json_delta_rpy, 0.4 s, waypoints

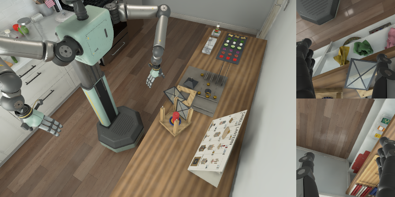R 197 -595 423, 1 0 -100, 91 41 1, 126, tips 0 -75 145, 23 74 147, 0 74 147, -23 74 147. L 415 183 118, -5 5 -100, 48 88 1, 126, tips 0 76 145, 23 -74 147, 0 -74 147, -23 -74 147. Base. Camera 885 -689 1188, -33 51 -80, 88 48 -6

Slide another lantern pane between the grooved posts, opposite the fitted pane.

{"right": {"position": {"x": 4.0, "y": 2.1, "z": 0.3}, "rotation": {"roll": -0.1, "pitch": 0.2, "yaw": 0.0}, "middle": {"middle_x": 0.0, "middle_y": -0.1, "middle_z": 0.0}, "ring": {"ring_x": 0.0, "ring_y": -0.1, "ring_z": 0.0}}, "left": {"position": {"x": 3.1, "y": 1.6, "z": -1.7}, "rotation": {"roll": -0.1, "pitch": 0.3, "yaw": 0.0}, "thumb": {"thumb_x": 0.0, "thumb_y": -0.4, "thumb_z": 0.1}, "index": {"index_x": 0.0, "index_y": 0.2, "index_z": 0.2}, "middle": {"middle_x": 0.0, "middle_y": 0.1, "middle_z": 0.1}, "ring": {"ring_x": 0.0, "ring_y": 0.4, "ring_z": 0.1}}, "base": {"forward": 1.9, "left": 0.5, "turn_left": 0.0}}
